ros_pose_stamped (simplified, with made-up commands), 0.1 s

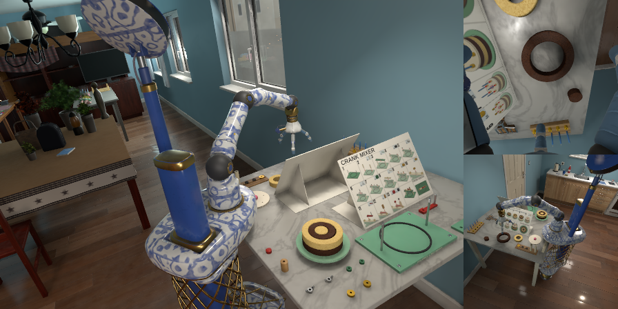R 634 -73 169, 0 0 -100, 94 35 0, 142, tips 0 -98 136, 85 49 136, -85 49 136. Base. Camera -786 -728 876, 72 56 -41, 55 -82 -16
pose: {position: {x: 0.6341, y: -0.0727, z: 0.1690}, orientation: {x: -0.572, y: -0.821, z: 0.001, w: 0.002}}
gripper: {position: 0.1421}
thumb: {thumb_x: 0.0000, thumb_y: -0.0982, thumb_z: 0.1359}
index: {index_x: 0.0847, index_y: 0.0489, index_z: 0.1362}
middle: {middle_x: -0.0853, middle_y: 0.0493, middle_z: 0.1358}
base: {forward: 0.0000, left: 0.0000, turn_left: 0.000}

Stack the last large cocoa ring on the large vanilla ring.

pose: {position: {x: 0.6538, y: -0.0681, z: 0.1199}, orientation: {x: -0.572, y: -0.821, z: -0.003, w: -0.003}}
thumb: {thumb_x: 0.0000, thumb_y: -0.0984, thumb_z: 0.1357}
index: {index_x: 0.0840, index_y: 0.0487, index_z: 0.1368}
middle: {middle_x: -0.0849, middle_y: 0.0492, middle_z: 0.1361}
base: {forward: 0.0000, left: -0.0001, turn_left: 0.000}
